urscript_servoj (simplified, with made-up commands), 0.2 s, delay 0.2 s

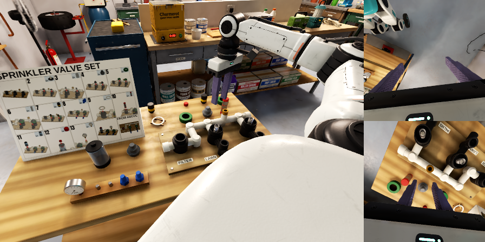R joints 89 91 -82 89 90 -97 8, 362 -582 118, -1 0 -100, 18 98 0, 46. L joints 2 122 19 95 125 -105 15, 346 440 338, 0 0 -100, 0 100 0, 128. Torso joints 373. Base. Head -50 42. Camera 124 -64 489, 48 -57 -67, -77 -64 0
right: servoj([1.5545, 1.5830, -1.4307, 1.5467, 1.5701, -1.6997, 0.1442])
right: rq_move(162)
left: servoj([0.0283, 2.1364, 0.3364, 1.6629, 2.1899, -1.8277, 0.2661])
left: rq_move(0)
set_torso([0.373])
set_base([0.000, 0.000, 0.0000])
set_head([-0.8735, 0.7315])

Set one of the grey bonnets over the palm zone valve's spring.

right: servoj([1.4789, 1.4327, -1.4592, 1.3577, 1.5504, -1.5845, 0.1042])
set_base([0.000, 0.000, -0.0002])
set_head([-0.8716, 0.7316])
